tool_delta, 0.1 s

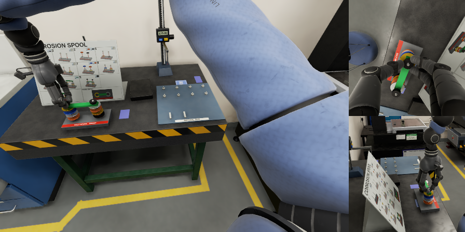R -455 407 511, 0 100 0, -41 0 91, 14, tips 0 -19 175, 15 18 177, -15 19 177. Base. Camera 532, 0 69 72, 100 0 0

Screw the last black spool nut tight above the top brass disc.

R499500501500500501486t500520491i500485495m500481493 B500500500
